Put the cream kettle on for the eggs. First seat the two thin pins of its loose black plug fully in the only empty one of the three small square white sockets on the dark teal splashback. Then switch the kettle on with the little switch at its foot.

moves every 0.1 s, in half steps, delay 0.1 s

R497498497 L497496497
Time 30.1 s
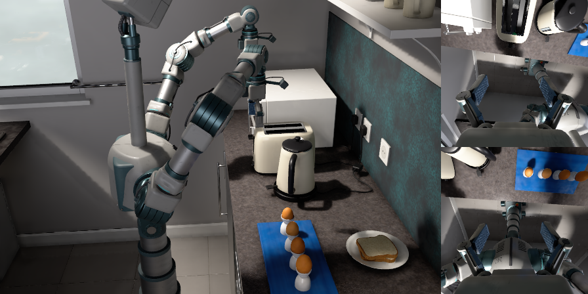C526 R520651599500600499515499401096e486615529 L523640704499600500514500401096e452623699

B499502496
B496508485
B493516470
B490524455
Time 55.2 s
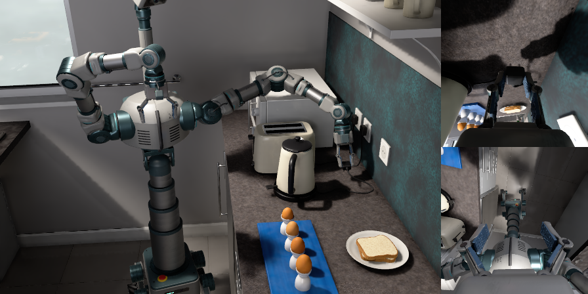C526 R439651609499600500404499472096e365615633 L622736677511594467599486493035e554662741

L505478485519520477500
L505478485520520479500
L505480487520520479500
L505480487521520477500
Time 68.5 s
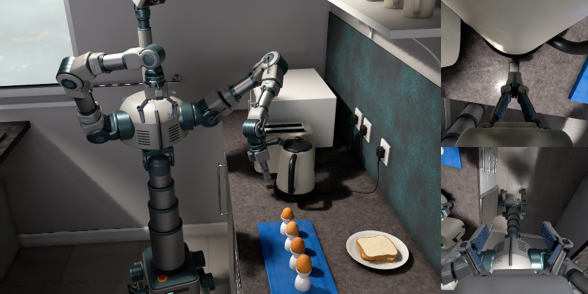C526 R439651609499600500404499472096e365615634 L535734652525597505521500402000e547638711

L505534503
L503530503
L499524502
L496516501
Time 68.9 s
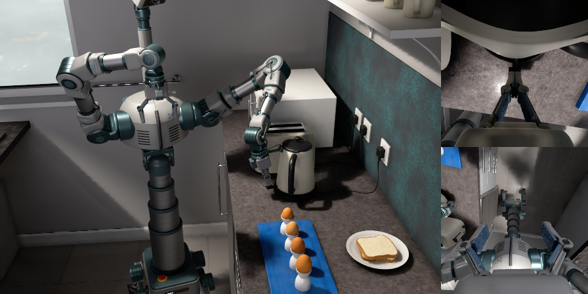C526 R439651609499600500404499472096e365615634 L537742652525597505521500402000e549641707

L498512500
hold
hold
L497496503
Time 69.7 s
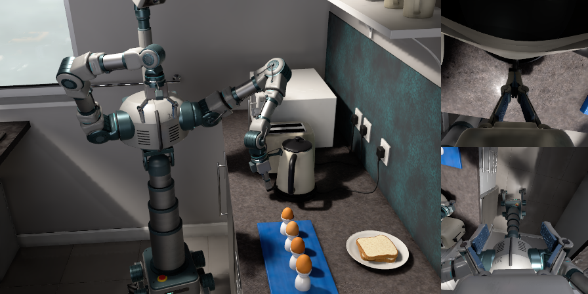C526 R439651609499600500404499472096e365615634 L536745652525597505521500402000e550643706

L488426501500500500540
L479412499500500498540
L472410496500500500540
L470418497502500500540
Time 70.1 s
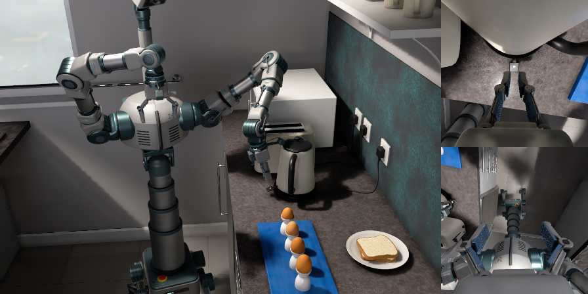C526 R439651609499600500404499472096e365615634 L535731651526597504521499402025e546636713

L474434496502500500521
L481450496
L487472499
hold
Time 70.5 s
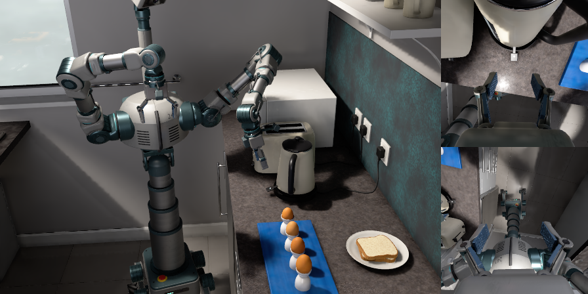C526 R439651609499600500404499472096e365615634 L529716650526597505521500402066e541630716

L499496502
hold
hold
hold
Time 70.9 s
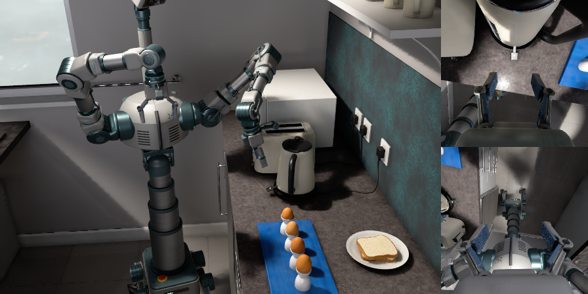C526 R439651609499600500404499472096e365615634 L529715650525597505521500402066e540630717

hold
hold
hold
hold
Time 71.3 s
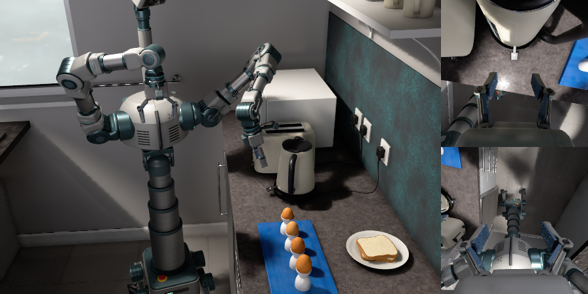C526 R439651609499600500404499472096e365615634 L529715650525597505521500402066e541630716

hold
hold
hold
hold
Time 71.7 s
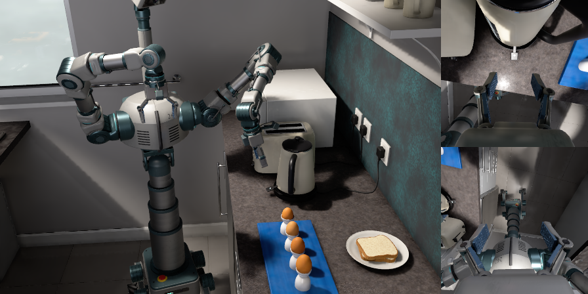C526 R439651609499600500404499472096e365615634 L529715650525597505521500402066e541630716

done
